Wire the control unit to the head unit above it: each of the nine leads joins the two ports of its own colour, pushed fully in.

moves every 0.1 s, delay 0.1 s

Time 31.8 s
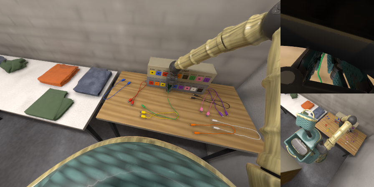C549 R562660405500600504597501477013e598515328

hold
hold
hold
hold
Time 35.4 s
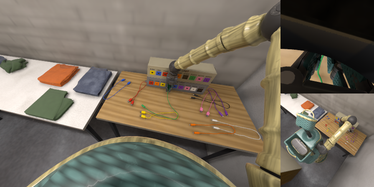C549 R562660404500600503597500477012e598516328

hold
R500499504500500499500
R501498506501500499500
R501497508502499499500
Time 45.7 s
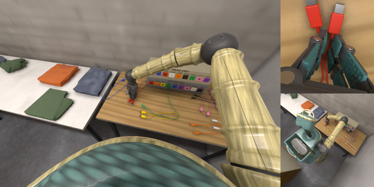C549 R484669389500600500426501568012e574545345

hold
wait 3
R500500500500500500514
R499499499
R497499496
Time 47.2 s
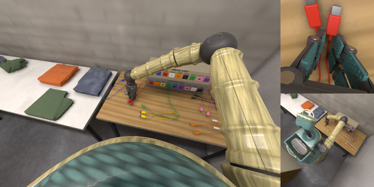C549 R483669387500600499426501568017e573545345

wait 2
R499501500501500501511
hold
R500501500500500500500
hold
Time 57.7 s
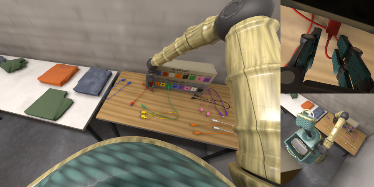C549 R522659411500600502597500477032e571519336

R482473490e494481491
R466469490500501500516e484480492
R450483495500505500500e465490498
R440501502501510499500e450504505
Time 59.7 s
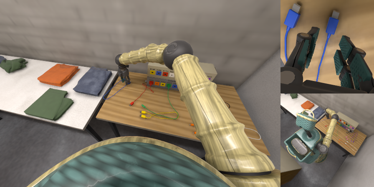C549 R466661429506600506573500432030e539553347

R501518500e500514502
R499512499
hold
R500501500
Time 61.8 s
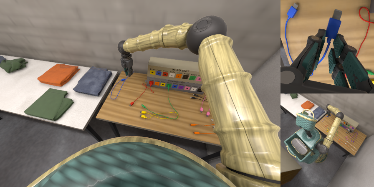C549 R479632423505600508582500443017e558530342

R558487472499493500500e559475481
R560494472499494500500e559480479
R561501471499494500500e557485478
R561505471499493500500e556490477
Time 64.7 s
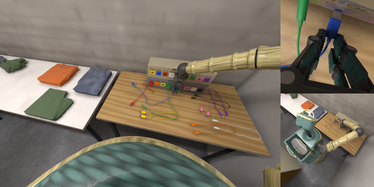C549 R575658398502600509598500478017e635534313

R500500505
R501500506
R501500508
R501500509
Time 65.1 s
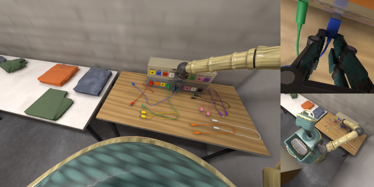C549 R575658399502600509598500478017e634534314

R502500509
R502500510502500500500
R502500512
R503500513502500500500
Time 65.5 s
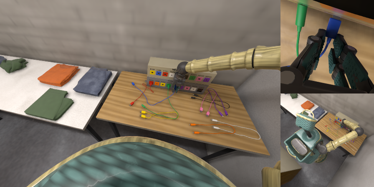C549 R575657401502600508597500477017e634535315

R503500515
R504500517
R504500517
R500502502500500500500
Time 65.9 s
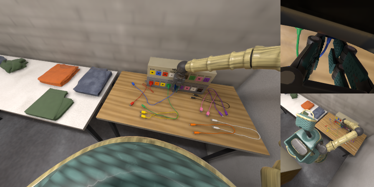C549 R575658402502600506597500478017e633536316

hold
hold
hold
hold
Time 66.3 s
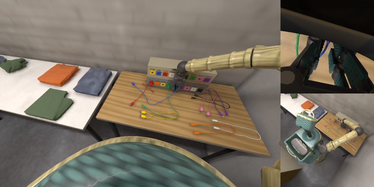C549 R575658401502600506597500477017e633535316

hold
R499501502500500500514
R499501501
R499501498
R499499497
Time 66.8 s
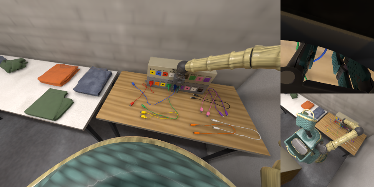C549 R575658402502600506597500477031e633535316

R500496498
R499490496
R500482493500497500500e507491490
R509473484500487498500e516486480
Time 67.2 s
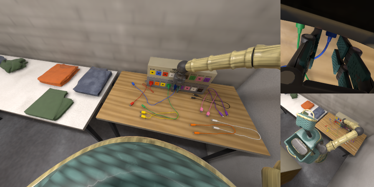C549 R575656400502600506597500477031e633533315

R520469475500477497517e524483470
R534482471500471497500e531491465
R545499472500468496500e535502463
R551513475501467496500e536510463
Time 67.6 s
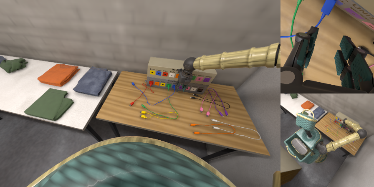C549 R583646391503600508600496507049e643528303

R552518479501467496500e534514464
R552519484502467496500e531517466
R553518490502467497500e529519467
R552516499503469497500e524520472
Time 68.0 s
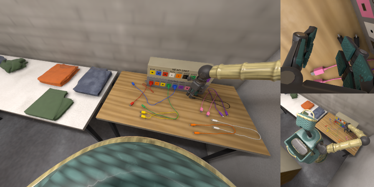C549 R606652382505599512583490554048e658534287

R549515507503472497500e518519479
R537511510502481498500
R523505509501491499500
R510501506
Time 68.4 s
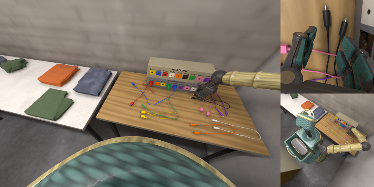C549 R626659383502599517556485582048e666542278

R501499502500499499500
R499499500
hold
R499500500500500500473
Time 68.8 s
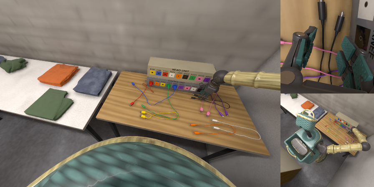C549 R629659385502598517553484583048e666542278

hold
hold
hold
hold
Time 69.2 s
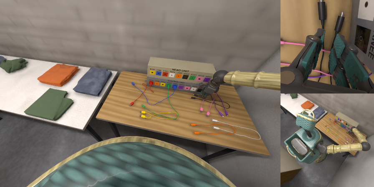C549 R629659385502598517553484583021e666542278

hold
R501500504
R502501508499499498500
R502504513498498497500
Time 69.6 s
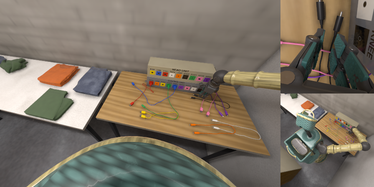C549 R630659386502599517553484583021e666542278

R502509516498497497500
R502516511499498497500e494510515
R501521503
R500517499
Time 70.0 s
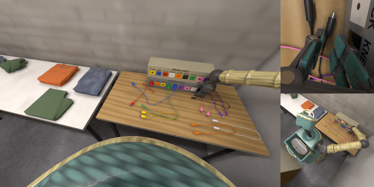C549 R631665391506599514550485585021e663544285

R500510500
R499504500
R499502500
R500503500500500501479
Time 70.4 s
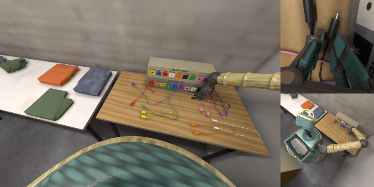C549 R631668391506599515549484586021e662547287

hold
hold
hold
hold
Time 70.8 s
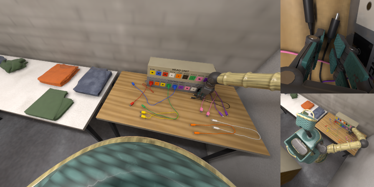C549 R631668391506599514549485586021e662547287

hold
hold
hold
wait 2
R499494498500501499500
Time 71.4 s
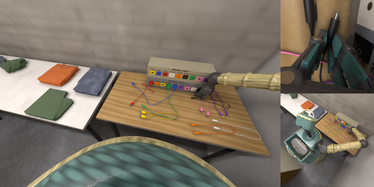C549 R631669391505599515550485586013e662547287

R498487495500504500500
R495478488499517501500e502486490
R492474481497532503500e501483490
R491479483497543505500e498483495
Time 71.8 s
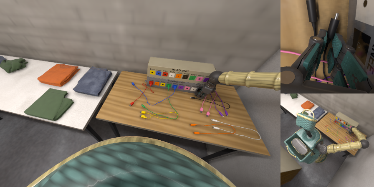C549 R630665389506599514555485582013e663543284

R493488489497549506500e497488499
R495496495498552506500e496494503
R498499500499552506500e497498504
R499501501500541505500
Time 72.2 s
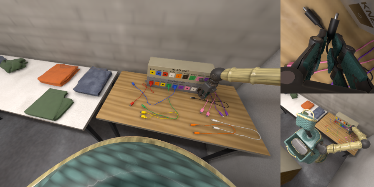C549 R627658383505600506597494522013e662538283

R500501502501527503500
R500500502501514501500
hold
R499500500500501500500
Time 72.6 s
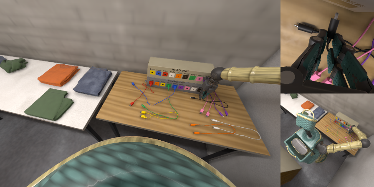C549 R627658383502600505597499477013e661537284

hold
hold
R499499501
R499499503500500501500
R499499504501501501500
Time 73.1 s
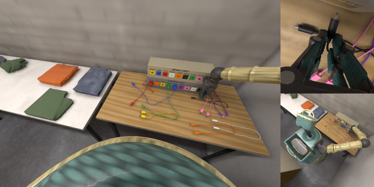C549 R627658384502600505597499476013e660537285

R500499505
R500498505
R500498505
R500499505
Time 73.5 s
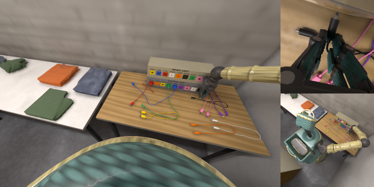C549 R627658386501600506597500476013e660537285

R501499505
R501499504e501503500
R501499505
R501499506
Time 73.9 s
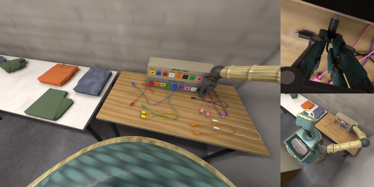C549 R628658388501600506597500476013e660538287

R501498507
R501499507502500499500
hold
hold
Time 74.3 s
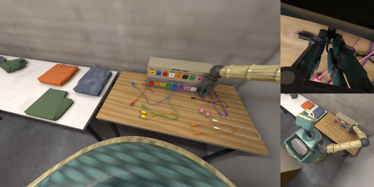C549 R628658389501600505597500476013e659539288

R501498502
R500498500502500500510
R500498499502501500508
R499498500
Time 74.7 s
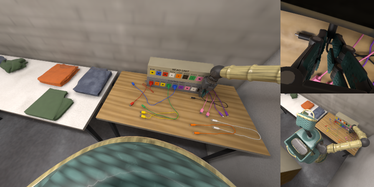C549 R628658388501600506597500476016e659538287

hold
R499500499500499500500
R499501494499499500500
R499501490
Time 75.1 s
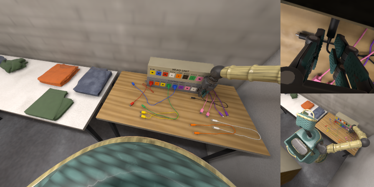C549 R628658387501600507597500476021e660538286

R498501492499499500500
R498500495
R498501498499500500500
hold
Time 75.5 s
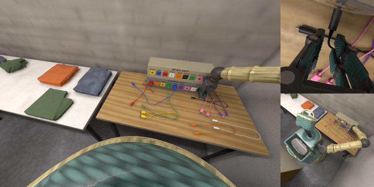C549 R627658384501600505597500477021e660537285

hold
R500499500500500500488
hold
hold
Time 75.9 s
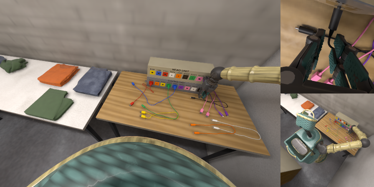C549 R627658385501600505597500476013e660537285

hold
hold
R500500502
R500500504e501505501
R500500505e500504502
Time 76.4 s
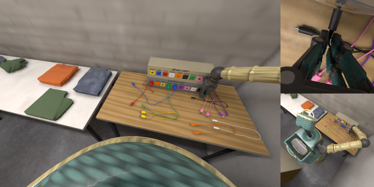C549 R627658385501600505597500476008e660537285

R501499505
hold
hold
hold
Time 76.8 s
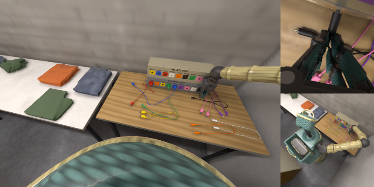C549 R627658386501600504597500477008e660538286

R501499504
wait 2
R501499506
R501499508
R502499510
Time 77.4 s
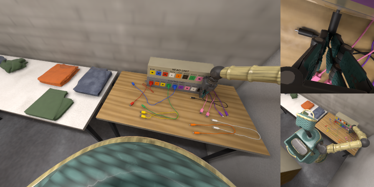C549 R627658386501600504597500477008e660539287

R503499512
R503499513
R503499513
R504499515
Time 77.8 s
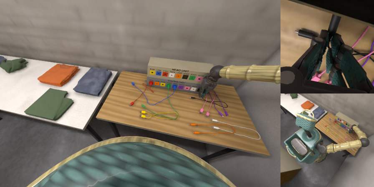C549 R628658388500600503597500477008e659539289

R505500518
R505500520
R500502502500500500500
hold
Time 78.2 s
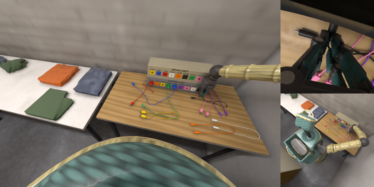C549 R628658389500600501597500477008e659540291

hold
R500500504
R501500504
hold
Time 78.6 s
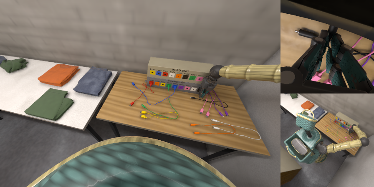C549 R627659387500600500597500477008e658539289

R501500502
R501500501
R500500500501500500519
R500500499
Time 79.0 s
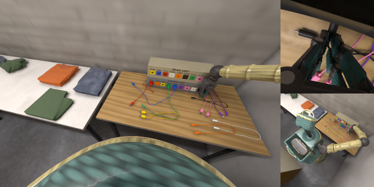C549 R627659387500600501597500477008e659538289

hold
R499499499
R499495499
R499487498e502496495
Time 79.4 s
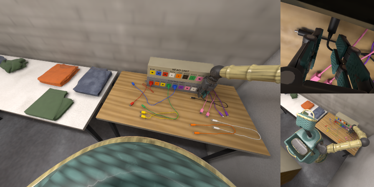C549 R627659386500600502597501477027e659538288

R499475496e504491489
R498457493e504480482
R497445490500493500521e504475477
R497447489500476500500e507482475
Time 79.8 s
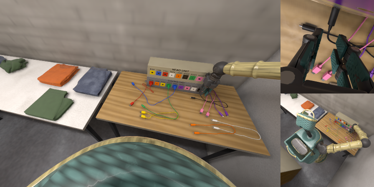C549 R627651385500600502597501477027e660533283

R497456488500460500500e510492475
R498465487501452500500e512498475
R499474483501450500500e513503474
R500489476500449501500e515510474
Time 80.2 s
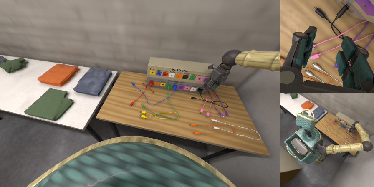C549 R626628380499600503596500528048e664528271

R499504473500447501500e516516476
R500517476500447501500e515520481
R500526480500448502500e512522487
R500530483500448502500e509521492
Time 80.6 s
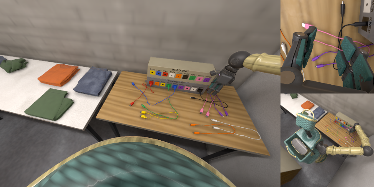C549 R626628369496600502548500588048e671535261

R499530486500449501500e507520497
R499529490500449501500e504518503
R500531492500450502500e502517506
R500535494499452502500e501516508
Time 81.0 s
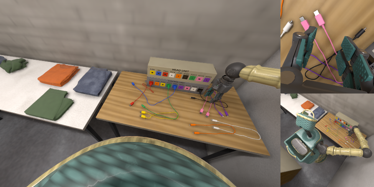C549 R626640363494600499482500598048e674543260

R500536496499456501500e500517511
R499532498500471500500e499515511
R499524499500488500500
R499513499
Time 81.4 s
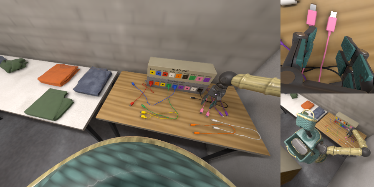C549 R626656361495600493422500563048e674550264

R499504500
hold
hold
R499501501502500499479
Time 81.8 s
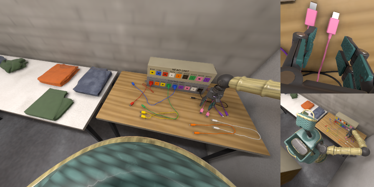C549 R626660361495600493421500561048e674551266

R498504501504499497500
R498508501507499495500
R498512501508499494500
R499515501506499496500
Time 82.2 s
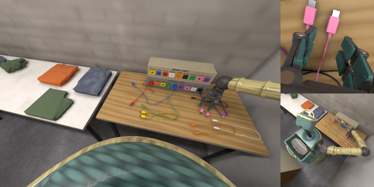C549 R626662361499600499420500560048e674551265

R499516501503499498500
R499513501502500499500e500508503
R499508500
R500503499
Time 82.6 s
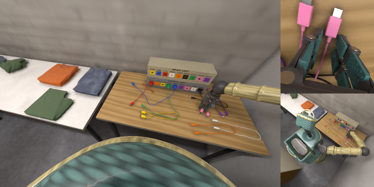C549 R626668362503600505420500560027e674553266

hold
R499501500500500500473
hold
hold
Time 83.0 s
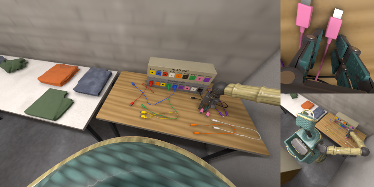C549 R626669362503600505420500560027e674554266

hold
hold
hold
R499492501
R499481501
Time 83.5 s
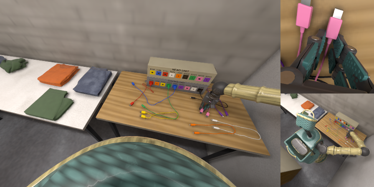C549 R626669362503600505420500560017e674554266

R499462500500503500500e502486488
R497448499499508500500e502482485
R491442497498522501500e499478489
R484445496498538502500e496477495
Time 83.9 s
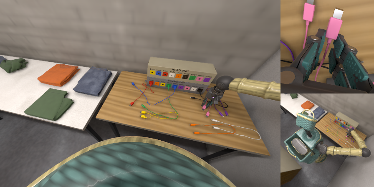C549 R625655362503600505423499564019e674548262

R472457493498544502500e494477501
R462471490498544502500
R455488489498543502500e482465519
R451504488499542502500e468446530
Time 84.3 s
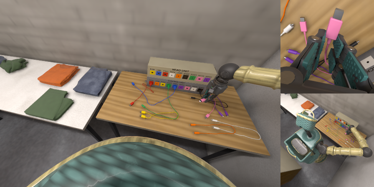C549 R614636359502600502473499596017e672538261

R452514488500542502500e465450532
R455518489500541502500
R459521493500540503500
R466522504501541503500e480497532
